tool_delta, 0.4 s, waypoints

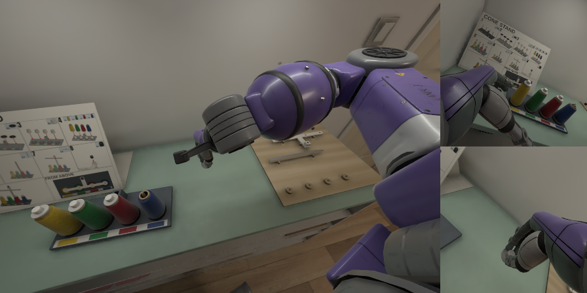R -39 329 264, 0 100 0, -40 0 92, 7, tips 15 34 124, 24 57 126, 7 56 125, -10 43 56. L -462 314 -60, 73 50 47, 55 0 -84, 96, tips 15 12 123, 21 -106 124, 4 -106 125, -13 -107 122. Base. Head -29 46. Camera 489, 0 72 70, 100 0 0

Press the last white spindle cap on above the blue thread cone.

R626490483501500504493t502512496i498492497m500495498r500499501 L500500499500500500500 B500500500 E501500
